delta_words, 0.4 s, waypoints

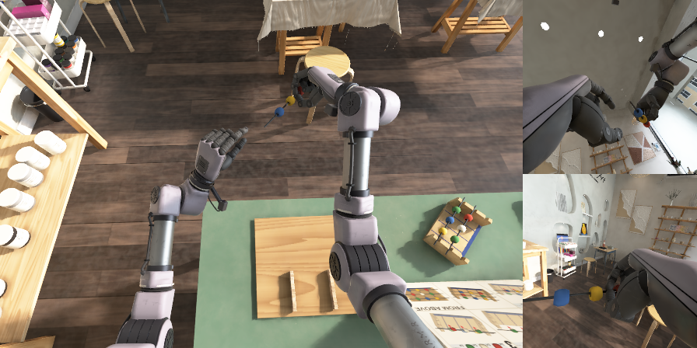R 88 511 474, -57 79 22, -21 -40 89, 0, tips 15 38 108, 21 50 110, 5 44 70, -11 40 61, -27 39 56. L -50 534 359, 67 1 75, 0 100 -1, 23, tips 15 -20 125, 23 -73 126, 5 -44 74, -11 -40 66, -27 -38 59. Base. Head 0 65. Camera 857, 0 90 43, 100 0 0

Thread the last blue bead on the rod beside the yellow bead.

R right 56 down 49 away 21 tipnear 3 cw 19 tipright 3t503505498i500496497m500500500r500500500l500500500 L right 0 open 1t500500500i500500500m500500500r500500500l500500499 B500500500
